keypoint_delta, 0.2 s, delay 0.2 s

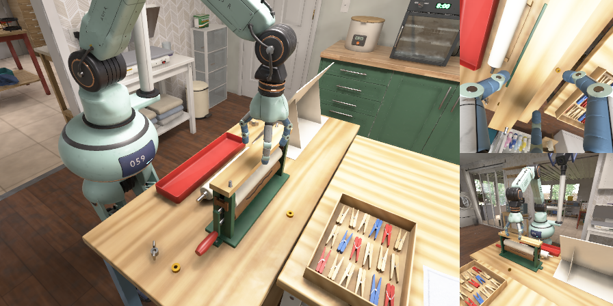R 98 381 564, 0 100 0, 82 0 -57, 97, tips 0 -57 147, 49 28 147, -49 28 147. Base. Camera 598, 1 58 81, 100 -2 0

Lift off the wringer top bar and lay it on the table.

R497523501516499491484500512t500511500i490494500m510494500 B500500500
